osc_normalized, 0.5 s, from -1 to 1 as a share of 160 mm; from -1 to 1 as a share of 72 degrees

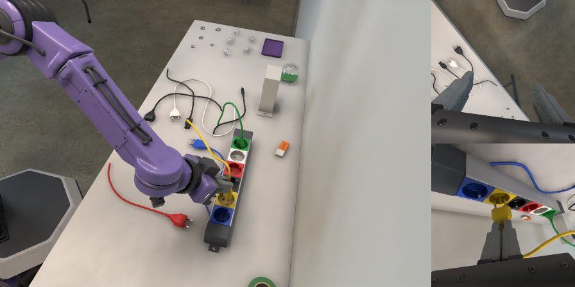R 544 -678 108, 72 0 -70, 0 100 0, 6. L 482 -84 344, 0 0 -100, 0 100 0, 94. Camera 272 -1014 709, 39 55 -74, 85 -52 6

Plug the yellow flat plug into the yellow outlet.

[0.001, -0.003, -0.166, 0.000, 0.000, 0.000, 1.00, 0.000, 0.000, 0.000, 0.000, 0.000, 0.000, -1.00]
